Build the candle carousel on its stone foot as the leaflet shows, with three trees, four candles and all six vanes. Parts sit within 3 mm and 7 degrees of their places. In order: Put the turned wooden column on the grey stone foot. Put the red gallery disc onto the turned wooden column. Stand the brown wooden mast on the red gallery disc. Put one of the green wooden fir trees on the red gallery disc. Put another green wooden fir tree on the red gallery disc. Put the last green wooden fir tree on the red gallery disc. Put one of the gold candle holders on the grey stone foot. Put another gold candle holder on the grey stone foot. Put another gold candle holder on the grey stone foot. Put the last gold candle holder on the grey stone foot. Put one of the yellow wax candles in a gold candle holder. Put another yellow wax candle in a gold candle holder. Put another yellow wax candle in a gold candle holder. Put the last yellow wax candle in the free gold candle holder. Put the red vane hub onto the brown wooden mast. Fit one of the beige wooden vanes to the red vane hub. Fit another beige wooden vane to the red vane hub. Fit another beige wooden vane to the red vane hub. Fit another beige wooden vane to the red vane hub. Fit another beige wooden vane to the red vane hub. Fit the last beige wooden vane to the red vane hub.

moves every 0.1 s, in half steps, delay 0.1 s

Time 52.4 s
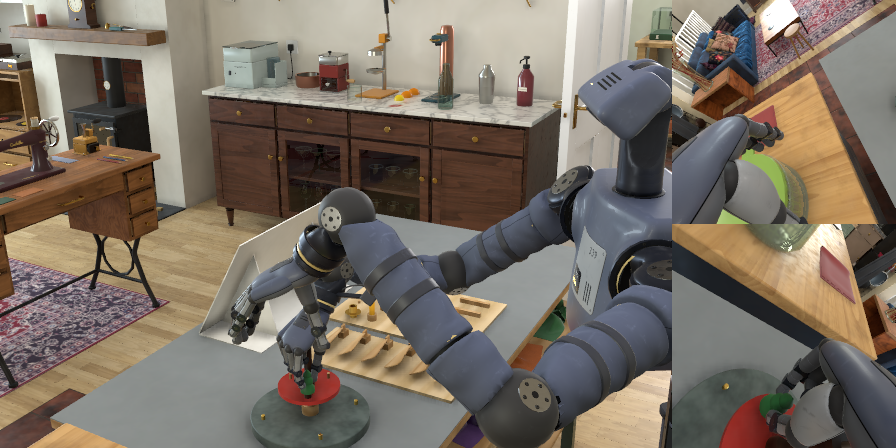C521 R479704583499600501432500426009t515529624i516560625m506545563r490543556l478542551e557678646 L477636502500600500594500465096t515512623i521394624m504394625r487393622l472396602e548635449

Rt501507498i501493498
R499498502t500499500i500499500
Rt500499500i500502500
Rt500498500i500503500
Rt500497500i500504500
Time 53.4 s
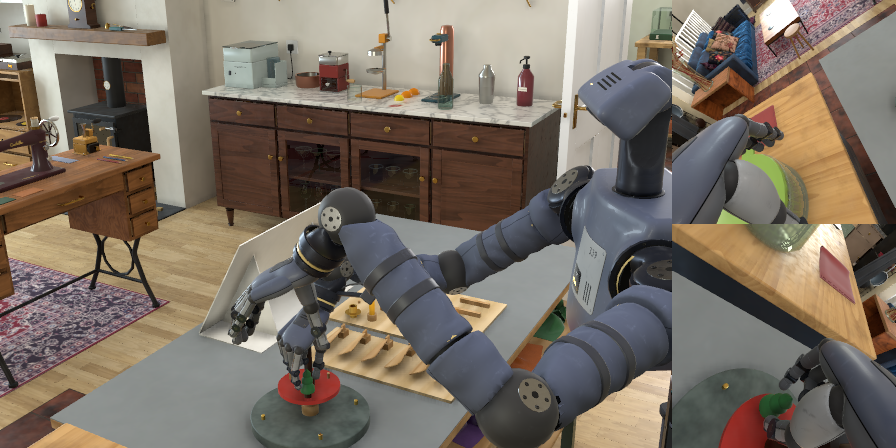C521 R479702583499600501432500427024t515520624i515574626m506544568r490540561l478540555e556677646 L477636502500600500594500465096t515512623i521394624m504394625r487393622l472396602e548635449

R500444500m500500506r500500502
R504422508500502500500i500501500r500500502l500500502
R509404516500506500500m500499503r500500502l500500501
R519396537499510497500r500500502
R529396560497514497500r500500502
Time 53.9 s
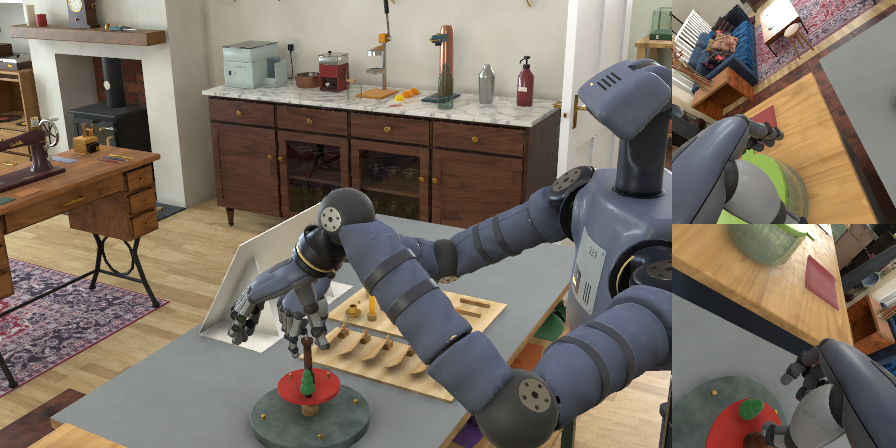C521 R481684586499600500430500428029t515517624i515577626m506544574r490540564l479539559e552672647 L477637502500600500594500465096t515512623i521394624m504394625r487393622l472396602e548635449

R540414583497518497500
R548438601497520497500
R555464612496522494500
R557484617496522494500
R557502617496522494500
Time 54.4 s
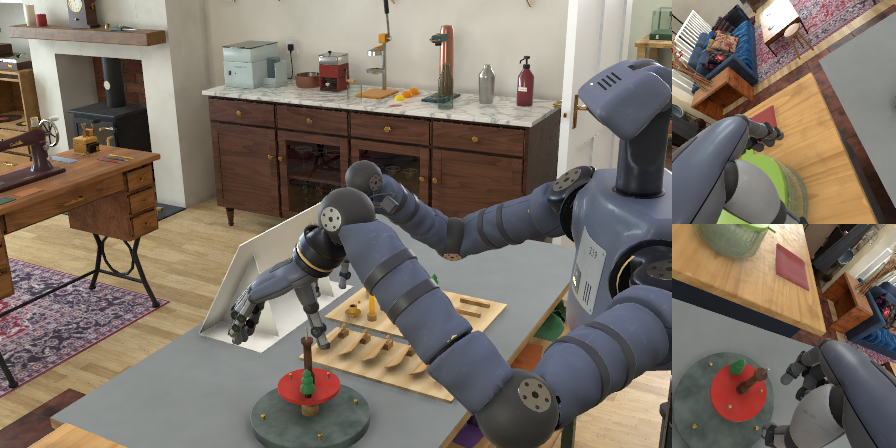C521 R494666613502600497417499444029t515516624i515577626m506543574r490540566l479539559e564665667 L477636502500600500594500465096t515512623i521394624m504394625r487393622l472396602e548635449

R557514617495522496500
R559524617495522496500
R557528617495520496500
R556532614497520497500e619486552
R554536609497520497500e612496532
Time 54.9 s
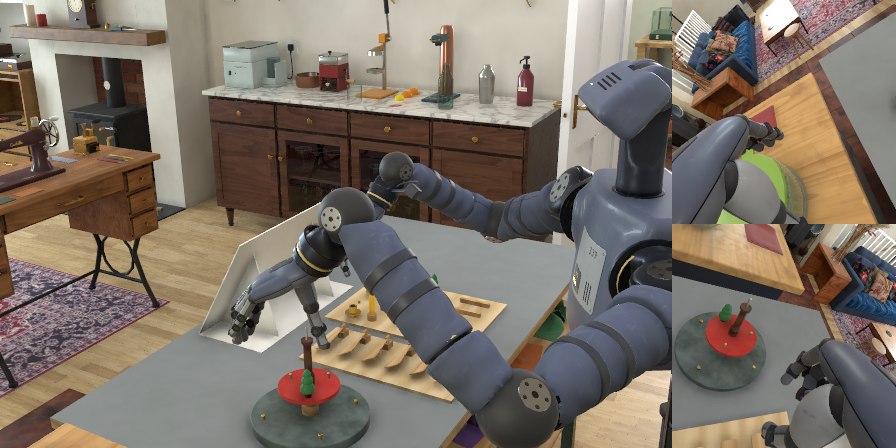C521 R510672644503600491408499461029t515516624i515577626m506543574r490540566l479539559e594663685 L477636502500600500594500465096t515512623i521394624m504394625r487393622l472396602e548635449

R553540606497520497500e601512514
R554542609495522496500e589530494
R555544612495522496500e577544481
R555546612497522497500
R555550612496522499500
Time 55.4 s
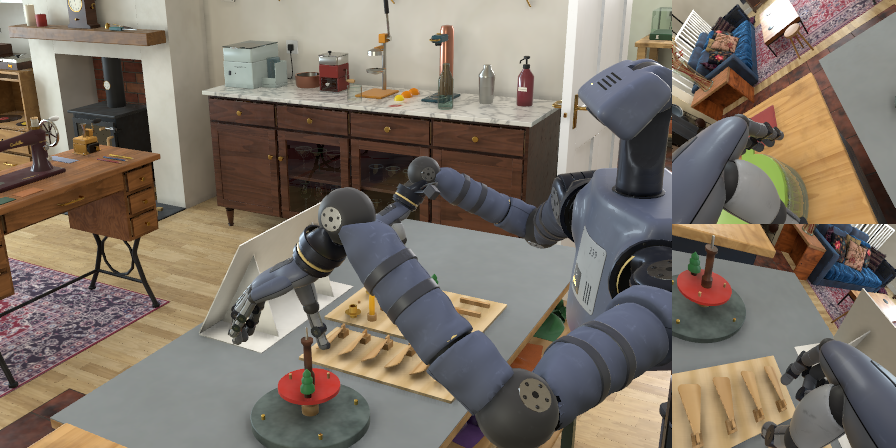C521 R524683672502599486402499480029t515516624i515577626m506543574r490540566l479539559e617671683 L477637502500600500594500465096t515512623i521394624m504394625r487393622l472396602e548635449

R555550612496522499500
R555552612495522496500
R556552610495522496500
R555556607496520499500
R552558602496518499500
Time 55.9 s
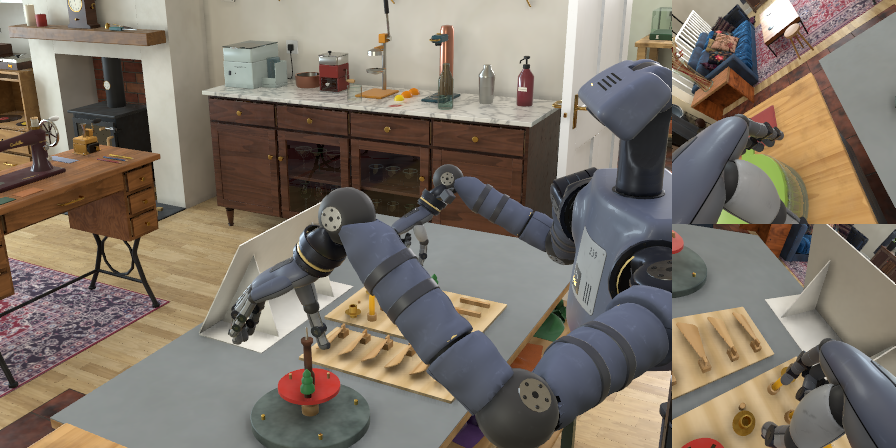C521 R538694698500598481400500498029t515516624i515577626m506543574r490540566l479539559e626677678 L477636502500600500594500465096t515512623i521394624m504394625r487393622l472396602e548635449

R547556592496514499500
R540554578498510499500
R531550562500506500500
R522546544501504498500
R512536526
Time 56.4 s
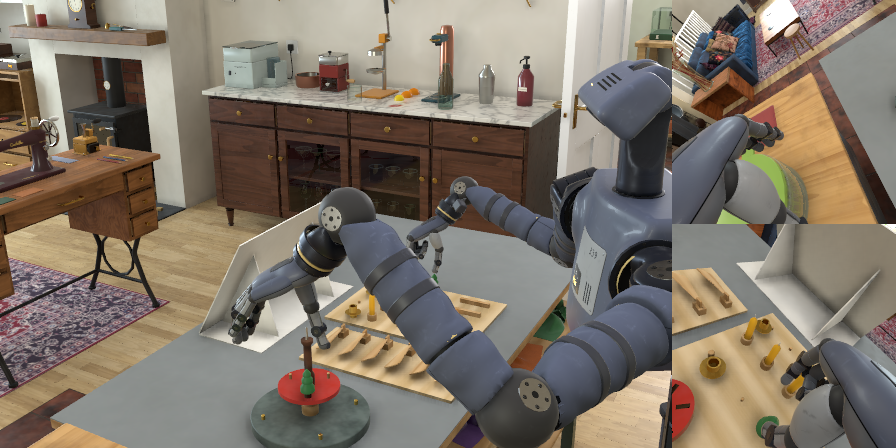C521 R549708719498598479400500508029t515516624i515577626m506543574r490540566l479539559e628678677 L477636502500600500594500465096t515512623i521394624m504394625r487393622l472396602e548635449

R505526510
R501516503
hold
hold
R501500498t500501500i500498500
R501510498499500502500t500505500i500494500
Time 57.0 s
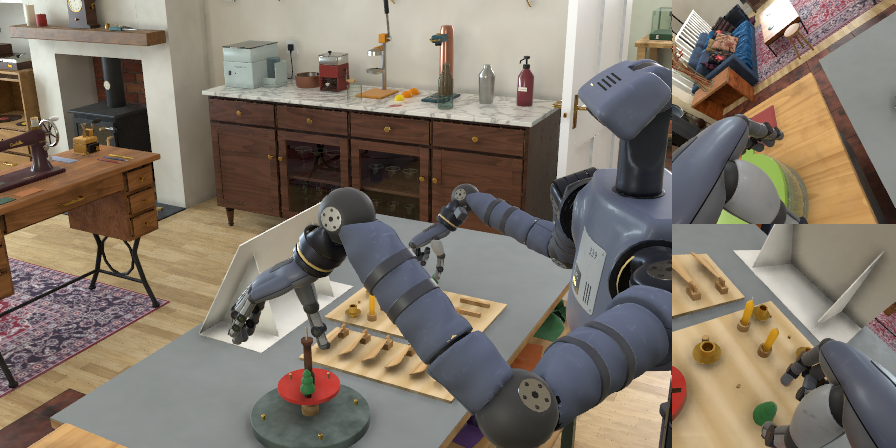C521 R550713722499598479400500508029t515516624i515577626m506543574r490540566l479539559e628678676 L477636502500600500594500465096t515512623i521394624m504394625r487393622l472396602e548635449

R501520498
R501534498t500505500i500494500
R500542500t500504500i500494500
R500536500t500504500i500493500
R500522500t500504500i500493500
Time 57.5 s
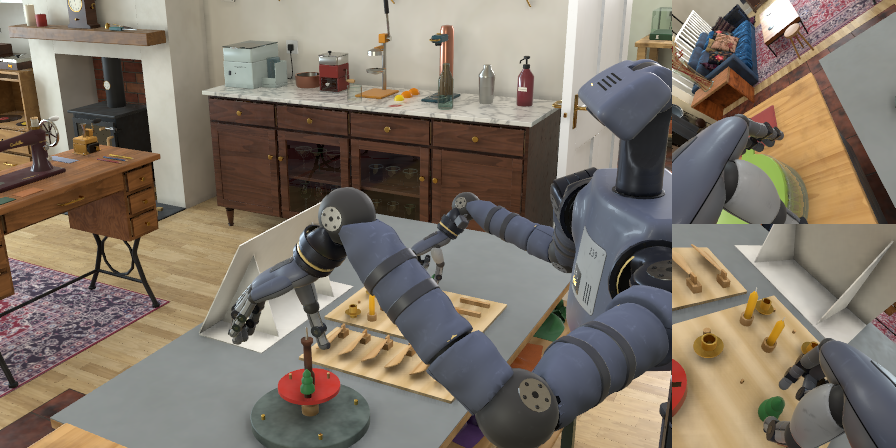C521 R550720722498598479400500508018t515523624i515568626m506543574r490540566l479539559e627681674 L477636502500600500594500465096t515512623i521394624m504394625r487393622l472396602e548635449

R500510500t500504500i501493500
Rt500504500i501493500
Rt500504500i501493500
Rt500502500i500496499
Rt500508498i501491497m500500498r500500499l500500499
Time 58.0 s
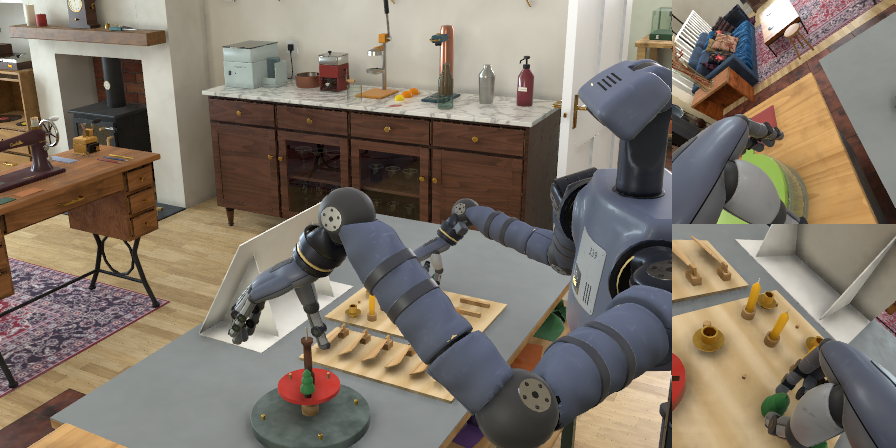C521 R550722722498598479400500508010t515527625i516560627m506543574r490540566l479539559e627681674 L477636502500600500594500465096t515512623i521394624m504394625r487393622l472396602e548635449

Rt501514496i502487494m500500497r500500497l500500497
Rt501515495i502486494m500500497l501500497
R500490500t502517496i503485495m500500497r500500497
R499476497t501516496m500500497r500500497l501501498
R495462490m500500497l500500498
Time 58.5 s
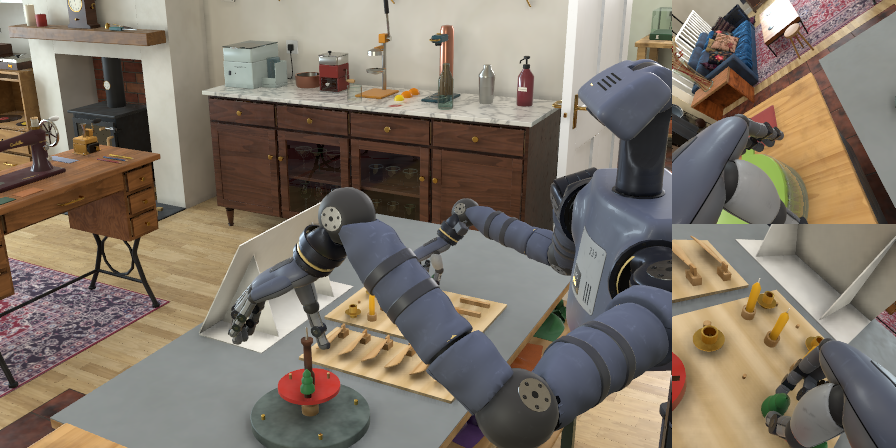C521 R550721722498598479400500508009t515528624i516559626m506544570r490540562l479539556e627681674 L477636502500600500594500465096t515512623i521394624m504394625r487393622l472396602e548635449

R490456479i502484494m500500497r500500497l500500498
R479454454500502500500t502515496m500500497l500500498
R465454428m500500497r500501497l500501498
R456460411500504500500
R452466404499506497500m500500497r499501498l500501498
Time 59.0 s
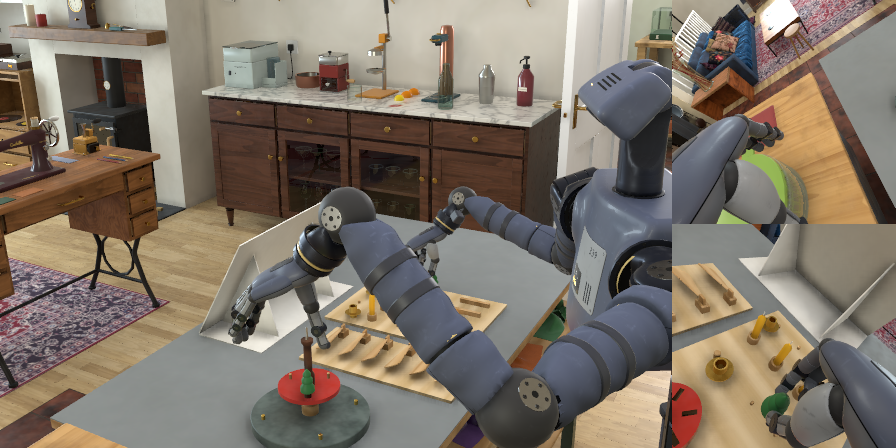C521 R544709710498598480400500509009t515528624i516559626m507544566r491541558l479540553e629682673 L477636502500600500594500465096t515512623i521394624m504394625r487393622l472396602e548635449

R451470401498506499500
R451472401498506499500
R451476401498508499500m500501499r500502499l500501500
R451478401498508499500
R451478401498506499500
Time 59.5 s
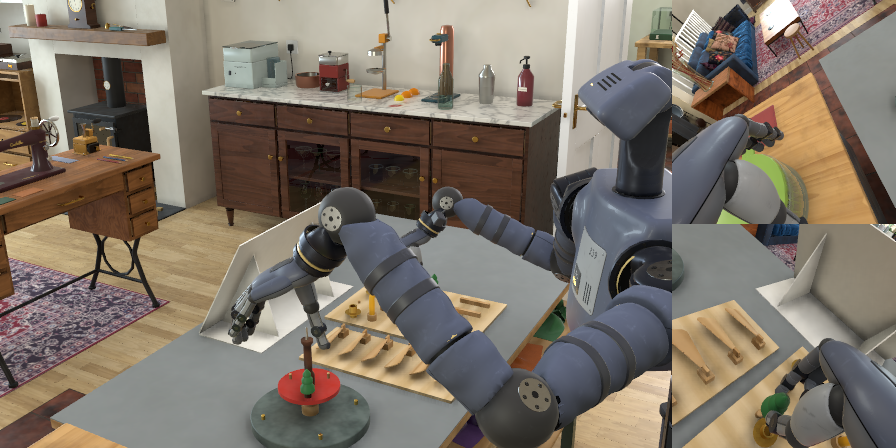C521 R530702684498598479401501516009t515528624i516559626m507544563r490542556l478542551e625685671 L477636502500600500594500465096t515512623i521394624m504394625r487393622l472396602e548635449

R449480401498506499500
R450482399500506500500
R452482399500506500500
R452482399498508499500
R450484399498508499500
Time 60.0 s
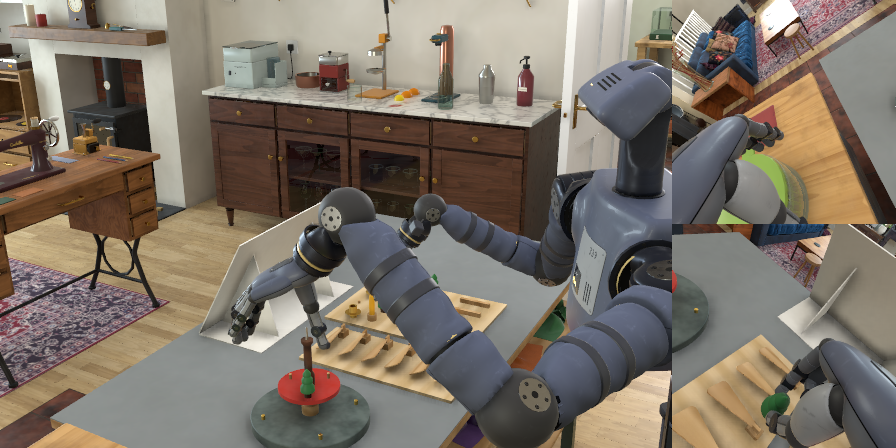C521 R518698660497598479402502521009t515528624i516559626m507545563r490543556l478542551e614686671 L477636502500600500594500465096t515512623i521394624m504394625r487393622l472396602e548635449

R450484399498506499500
R449484401498506499500
R450488399498506499500t503515496
R452490399498506499500
R452492399500506500500
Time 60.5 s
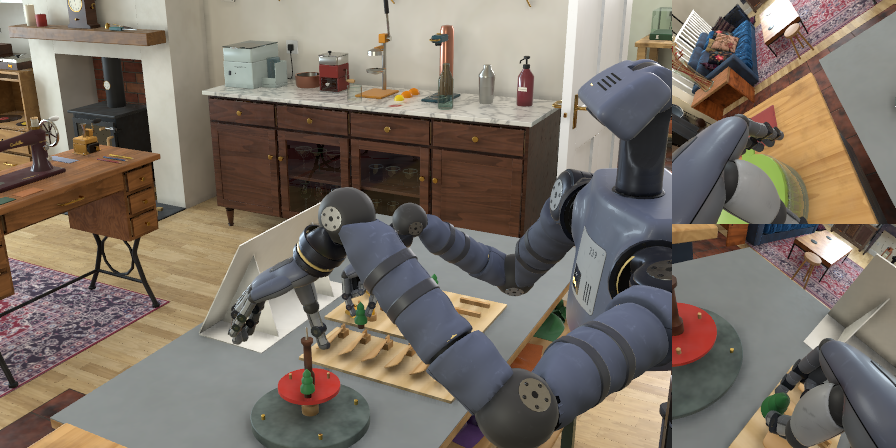C521 R503694630497598478404504528009t516528624i516559626m507545563r490543556l478542551e588690661 L477636502500600500594500465096t515512623i521394624m504394625r487393622l472396602e548635449

R452494399500506500500
R454500404498506499500
R457508414
R467518433500502500500
R477524453
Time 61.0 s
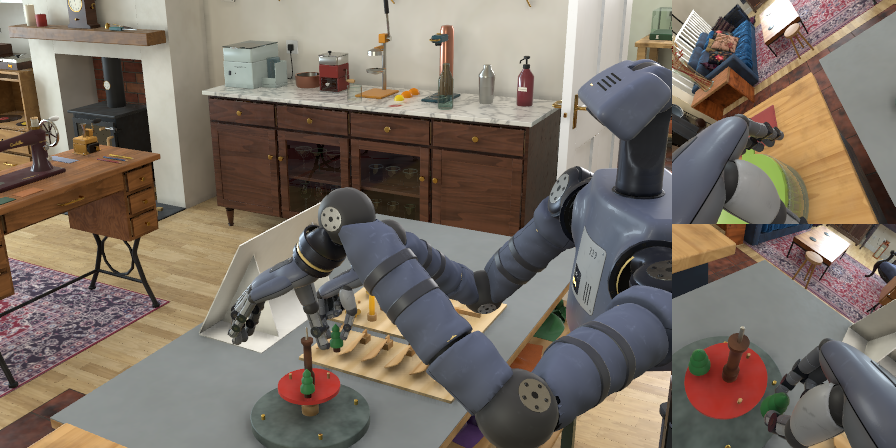C521 R491694606497597478405504532009t516528624i516559626m507545563r490543556l478542551e571691644 L477637502500600500594500465096t515512623i521394624m504394625r487393622l472396602e548635449

R487524476
R496520492
hold
R502504501499500502500
hold
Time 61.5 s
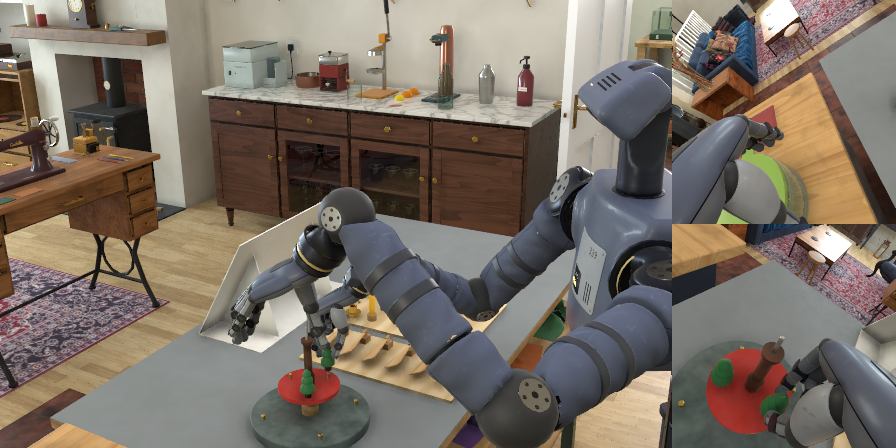C521 R488699601497597478406504532009t516528624i516559626m507545563r490543556l478542551e571693642 L477636502500600500594500465096t515512623i521394624m504394625r487393622l472396602e548635449

hold
R500504500502500501500
R503512499504500501500
R503518499
R502518501
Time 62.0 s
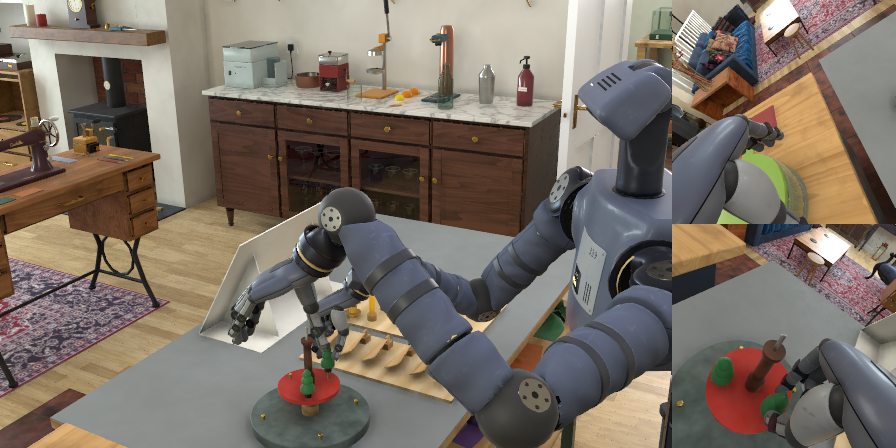C521 R488700601496598479405503533009t516528624i516559626m507545563r490543556l478542551e572693642 L477636502500600500594500465096t515512623i521394624m504394625r487393622l472396602e548635449

R499516502
R500512500
R500508500
hold
hold
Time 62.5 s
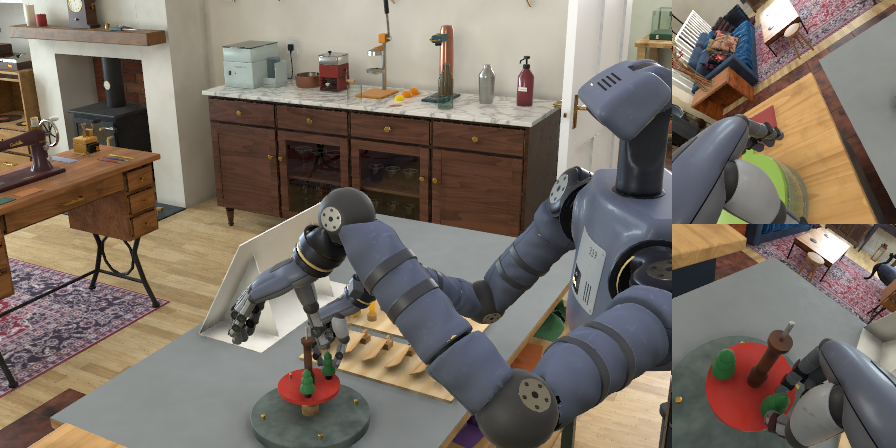C521 R488704601496598479405503533009t516528624i516559626m507545563r490543556l478542551e574694642 L477636502500600500594500465096t515512623i521394624m504394625r487393622l472396602e548635449

hold
R500500500t501511497i501489496
R500498500t500503499i500497499
Rt500499500i500501500
Rt500498500i500502500
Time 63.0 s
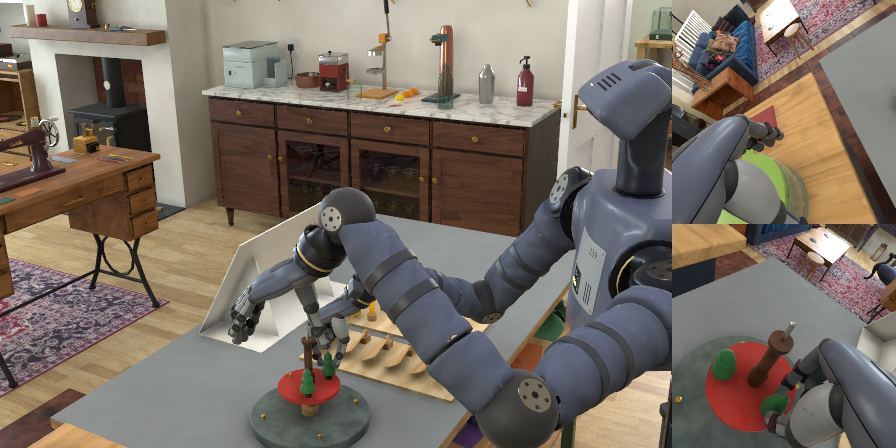C521 R488704601496598479406503533010t516527624i516559626m507545563r490543556l478542551e574694642 L477636502500600500594500465096t515512623i521394624m504394625r487393622l472396602e548635449

Rt500497500i500503500
Rt500496500i500505500m500500501
Rt500498500i500505500m500500502r500499502l500499501
R500490500t499492500i499511500m500499507r500498506l501497503
R502478501t499492500i499512500m500500507r500499504l501497504
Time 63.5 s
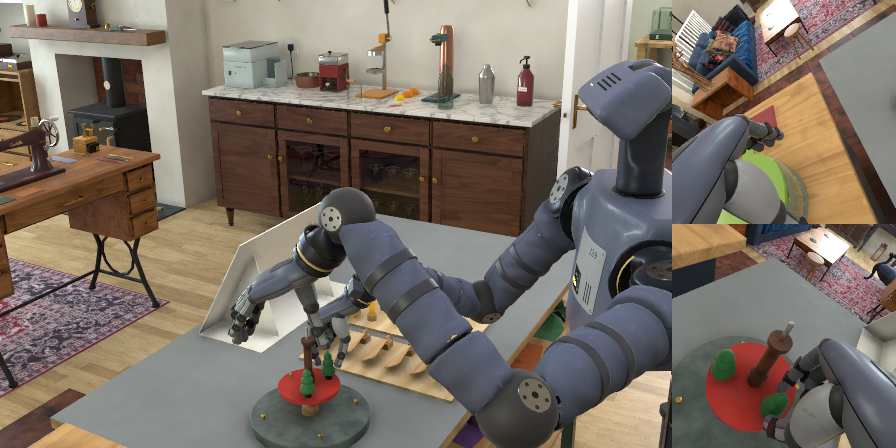C521 R488703601496598479406503533017t516523624i516565626m507545563r490543556l478542551e574694642 L477636502500600500594500465096t515512623i521394624m504394625r487393622l472396602e548635449

R505464510t499495500m500500506r500497504l501498504
R511454523m500500505r500498504l500501504
R525460549l500501504
R540472578503500499500
R549484594r500501501
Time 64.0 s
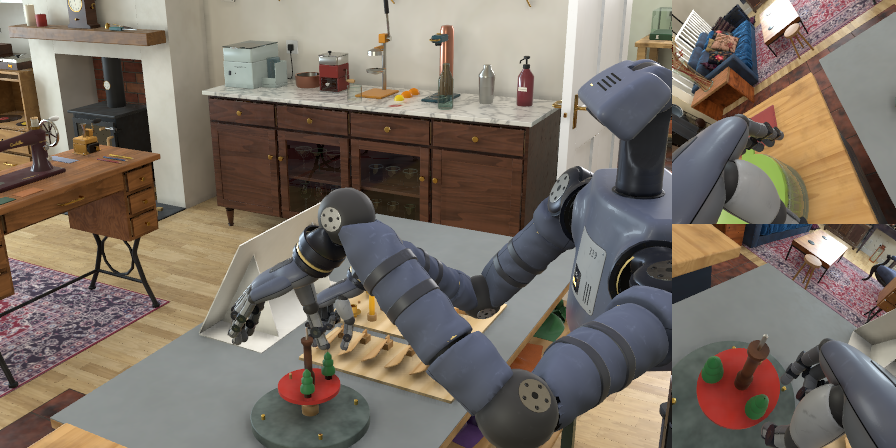C521 R492694608495598480406502533029t515516624i515577626m507544573r490539564l479540558e575692649 L477637501500600500594500465096t515512623i521394624m504394625r487393622l472396602e548635449

R551490599504500499500r500501501l500499501
R551498599504500499500r500501501
R551502599505500498500
R551504599505500498500r500500501
R551504599507500498500
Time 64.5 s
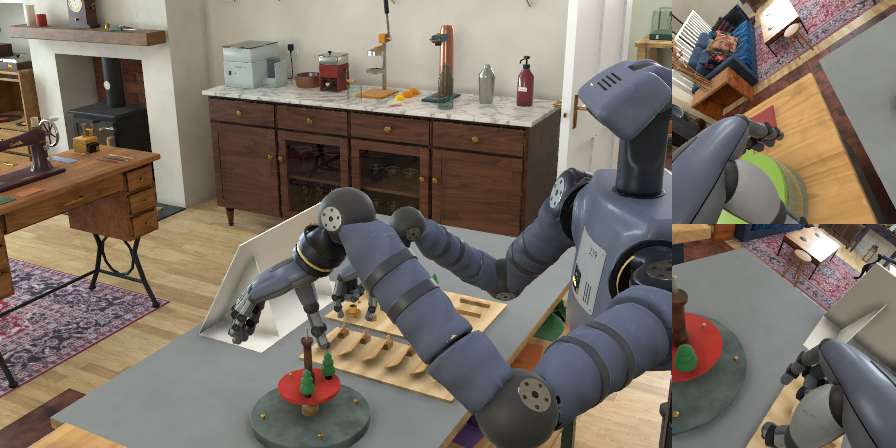C521 R506693635496599483406502533029t515516624i515577626m507544574r490540565l478539560e594688666 L477636502500600500594500465096t515512623i521394624m504394625r487393622l472396602e548635449

R550506601
R550506601505500498500
R551508599505502498500
R551510599507502498500
R551510599507500498500
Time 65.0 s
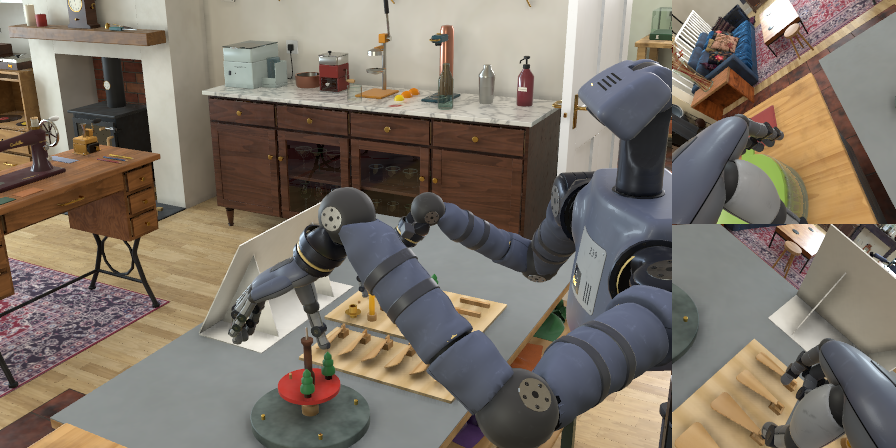C521 R518694659497599487406502533029t515516624i515577626m507544574r490540566l478539560e612684673 L477636502500600500594500465096t515512623i521394624m504394625r487393622l472396602e548635449

R549510599507500498500
R549512599
R551514599505500498500
R551514599507500498500
R550514597507502498500
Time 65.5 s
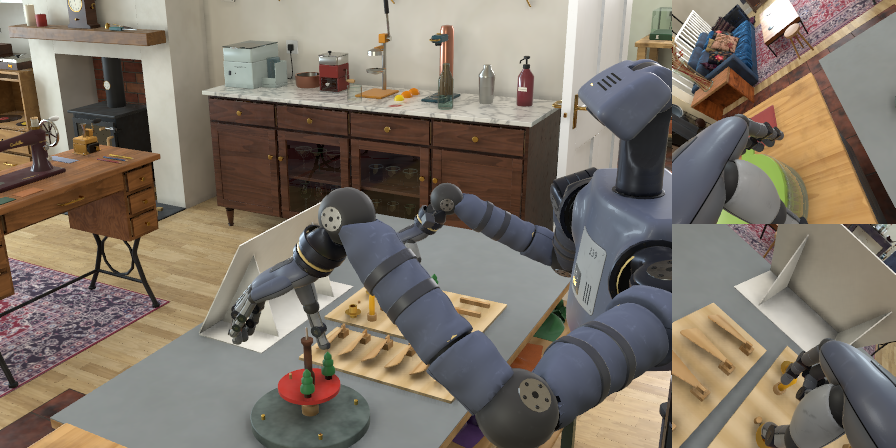C521 R532697686498600492406501533029t515516624i515577626m507544574r490540566l478539560e628682673 L477636502500600500594500465096t515512623i521394624m504394625r487393622l472396602e548635449

R550516597505502498500
R549516599505500498500
R551520599507500498500
R550522597
R548526590504502499500
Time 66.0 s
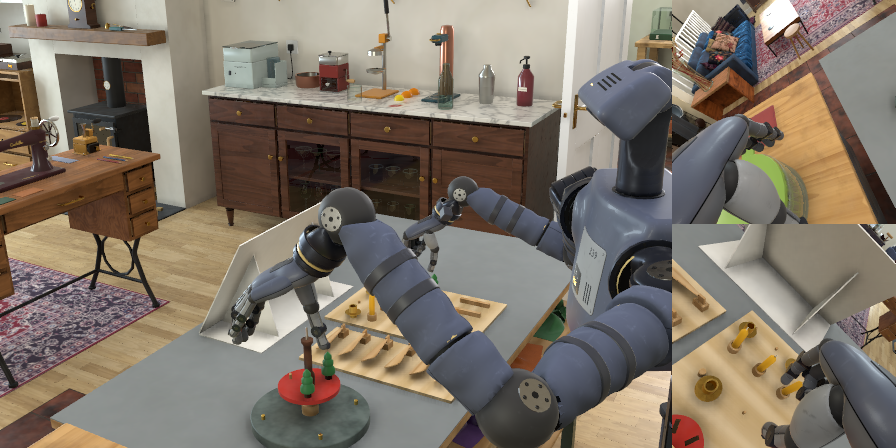C521 R547702715500600498406500534029t515516624i515577626m507544574r490540566l478539560e636680673 L477636502500600500594500465096t515512623i521394624m504394625r487393622l472396602e548635449

R542526583504500499500
R533530567
R525534549503500499500
R514530526
R507522511
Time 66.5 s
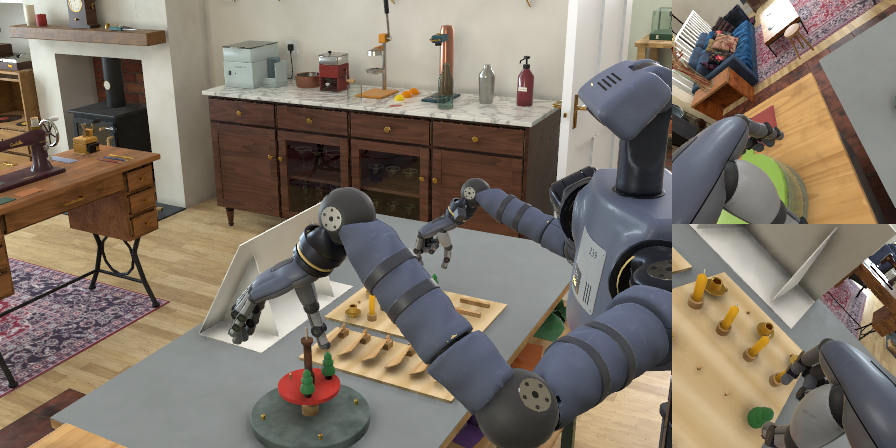C521 R556710733500600500406500534029t515516624i515577626m507544574r490540566l478539560e636678674 L477636502500600500594500465096t515512623i521394624m504394625r487393622l472396602e548635449

R501512503
hold
hold
hold
R501510498t500505500i500493500
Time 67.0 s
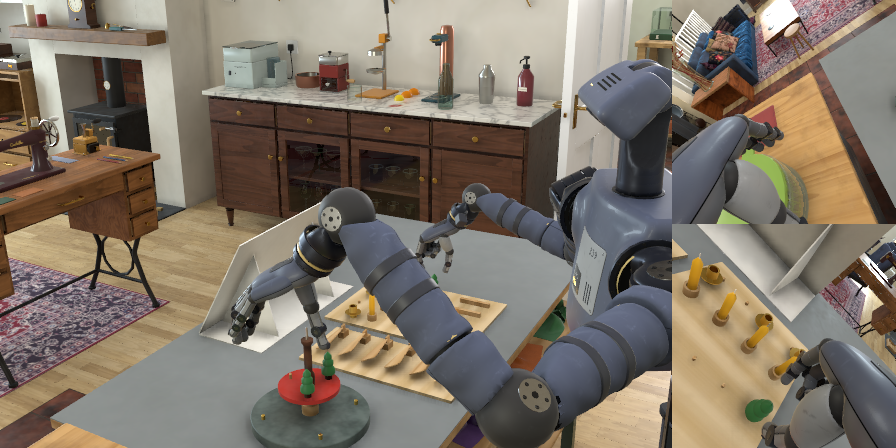C521 R557712733500600500406500534029t515516624i515577626m507544574r490540566l478539560e636679674 L477636502500600500594500465096t515512623i521394624m504394625r487393622l472396602e548635449

R499522496
R499534497t500505500i500493500
R500540500t500504500i500492499
R500536500t500504500i500493500
R500524500t500504500i500494500
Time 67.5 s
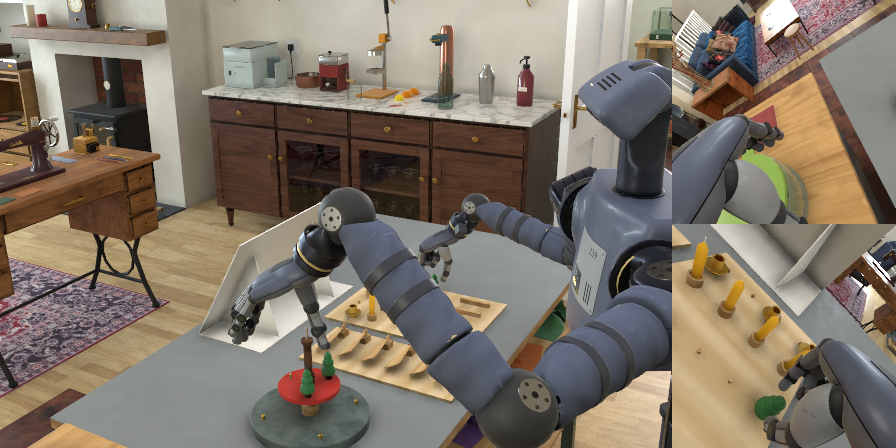C521 R557720733500600500406500534018t515523625i515567626m507544574r490540566l478539560e635681672 L477636502500600500594500465096t515512623i521394624m504394625r487393622l472396602e548635449

R500510500t500505500i500494500
Rt500505500i501493500
Rt500505500i501493500
Ri501496498
Rt501509497i502491496m500500499r500501498l501501498
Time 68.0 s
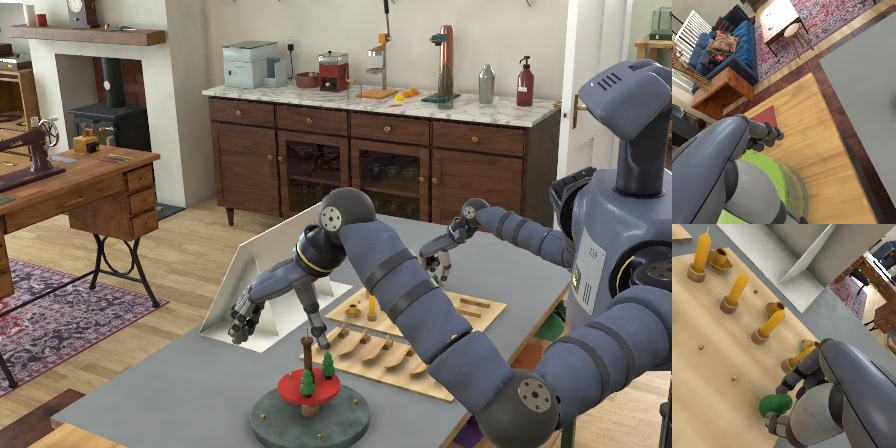C521 R557722733500600500406500534010t515527625i515560627m507544574r490540566l478539560e635682671 L477636502500600500594500465096t515512623i521394624m504394625r487393622l472396602e548635449

Rt501515496i502486495m500500497r500500497
R500498500t502515495i502486495r500500497l501500497
R500488500t501515496i502485495m500500497r500500497l501500497
R501476498t502515496m500500497r500500497
R495466490m500500497r500500497l500500498
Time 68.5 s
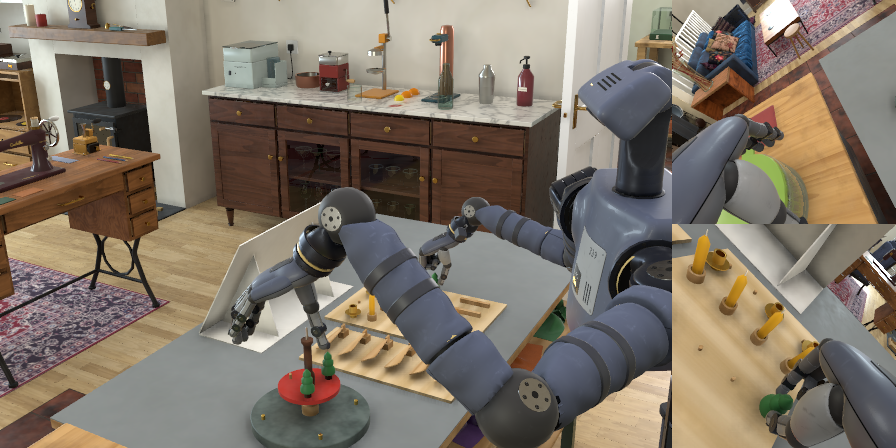C521 R557720733500600500406500534009t515528624i516559626m507544570r490540562l479540556e635681672 L477636502500600500594500465096t515512623i521394624m504394625r487393622l472396602e548635449

R489458479m500500497r500500497l500500498
R472456456500496500500
R456458433500490500500m500500497r500501497l500501498
R445464416500484500500
R441468410498478499500m500500497l500501498
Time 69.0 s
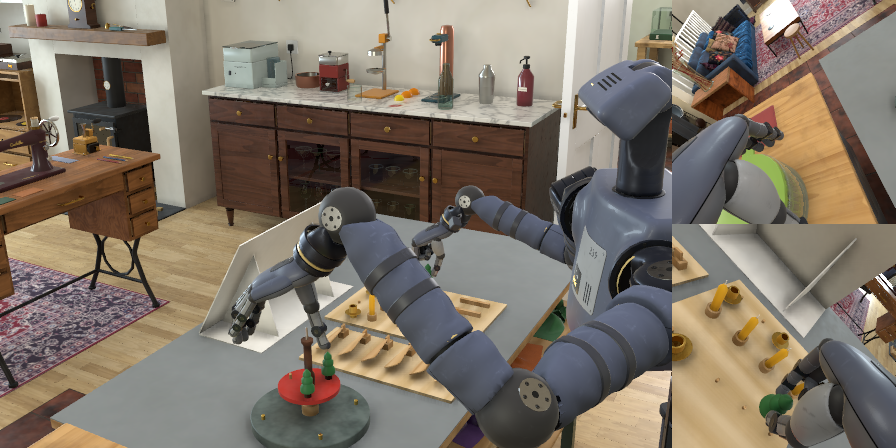C521 R550710722500600501404500530009t515528624i516559625m507544566r491541558l479540553e636681672 L477636502500600500594500465096t515512623i521394624m504394625r487393622l472396602e548635449

R442472409498474499500r499501499
R440474408498472499500
R441478406498472499500
R441480406498472499500m500501499r500502499l500501499
R441480406500472500500
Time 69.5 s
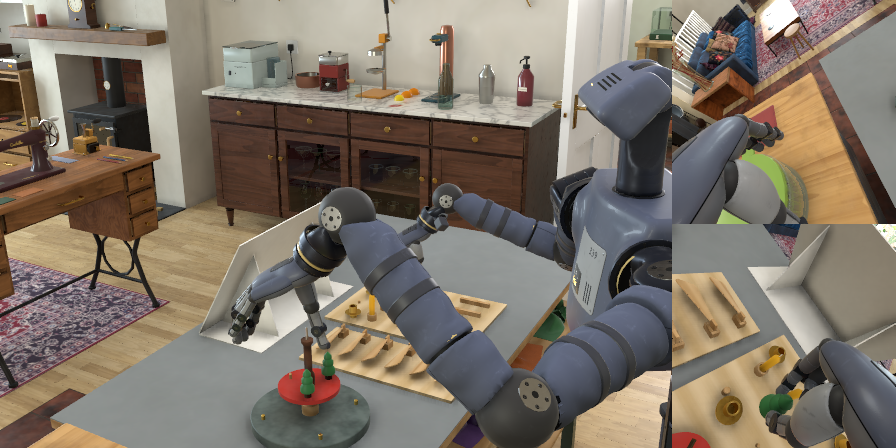C521 R533703697501600500400501506009t515528624i516559625m507544563r490542557l478541551e630679675 L477636502500600500594500465096t515512623i521394624m504394625r487393622l472396602e548635449

R440482408500472500500
R441482406498472499500
R439482405498472499500
R439484405499470502500
R439484405499470502500
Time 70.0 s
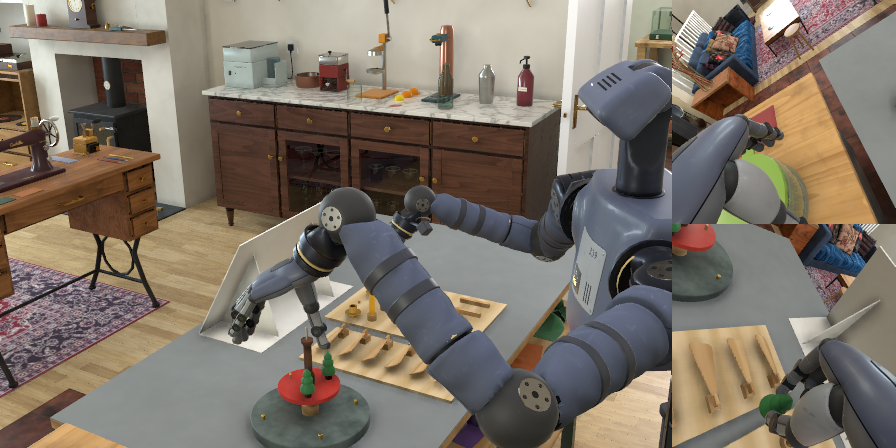C521 R516698670502600501403502477010t515528624i516559625m507545563r490543556l478542551e612674681 L477636502500600500594500465096t515512623i521394624m504394625r487393622l472396602e548635449

R439484405498472499500
R438484407498472499500e411506480
R439486405499472502500e410516467
R437488405499472502500
R439488405500472500500
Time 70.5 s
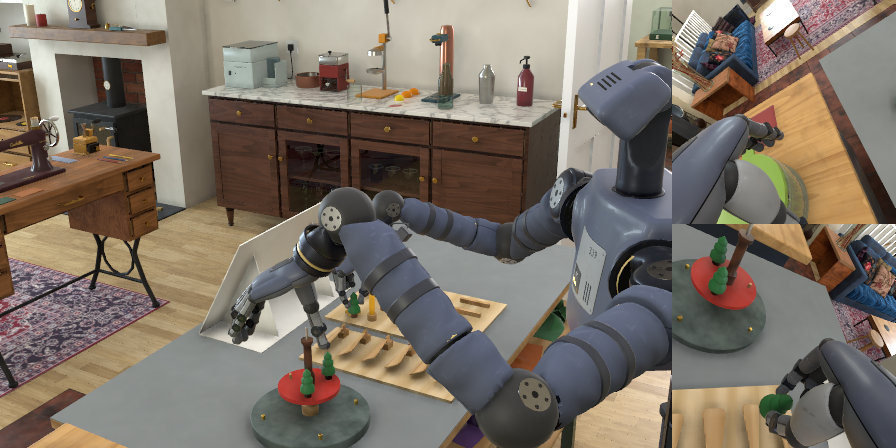C521 R501695648503600502411503455010t515528624i516559626m507545563r490543556l478542551e594675678 L477637502500600500594500465096t515512623i521394624m504394625r487393622l472396602e548635449

R439488403500472500500
R439490403499472502500
R439492405499472502500
R439494405500472500500
R441498406500474500500
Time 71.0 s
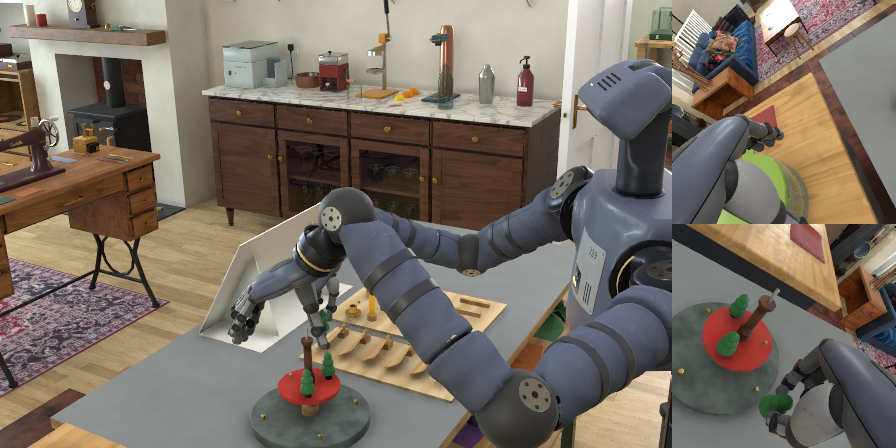C521 R483693620503600503427504431010t515528624i516559626m507545563r490543556l478542551e565675660 L477636502500600500594500465096t515512623i521394624m504394625r487393622l472396602e548635449

R446502410500480500500
R450508420499488502500
R459516436499494502500
R472522456
R485522477499498502500
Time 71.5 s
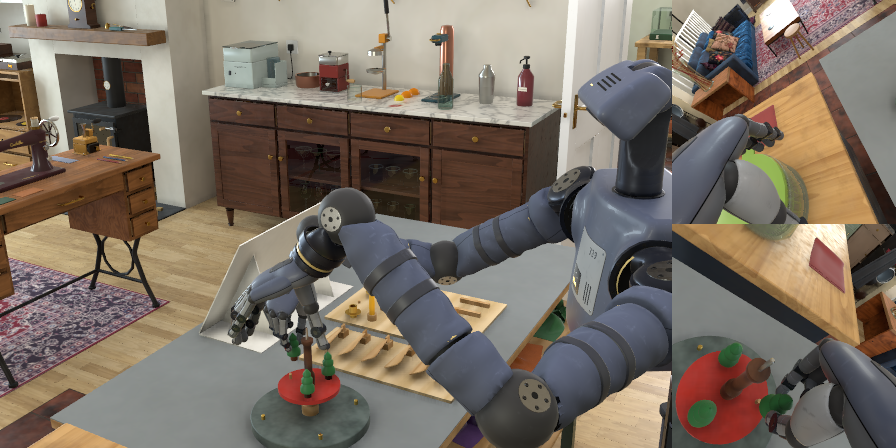C521 R470696601503600503435504424010t515528624i516559626m507545563r490543556l478542551e552673645 L477637501500600500594500465096t515512623i521394624m504394625r487393622l472396602e548635449

R496520492
R500512500
hold
hold
hold
R504506501499500502500
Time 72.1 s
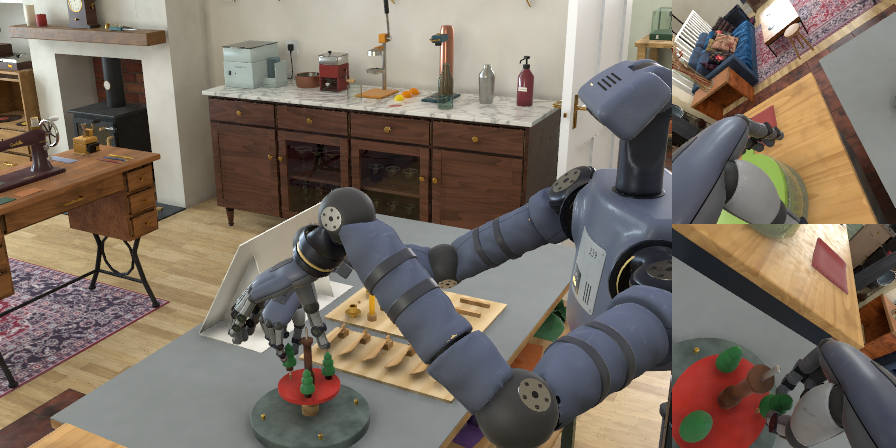C521 R470698600502600503436503423010t515528624i516559626m507545563r490543556l478542551e552673644 L477636502500600500594500465096t515512623i521394624m504394625r487393622l472396602e548635449

R506512502499500504500
R504516501
R502518501
R500518500
R500514500
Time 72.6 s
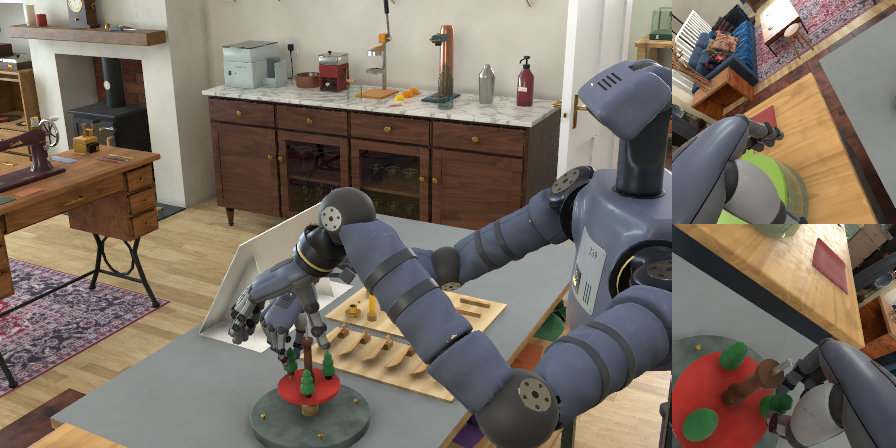C521 R470702600501600502436502423010t515528624i516559626m507545563r490543556l478542551e554676645 L477636502500600500594500465096t515512623i521394624m504394625r487393622l472396602e548635449

R500508500
hold
hold
hold
Rt501508498i501493498
R500498500t501500500i500499500
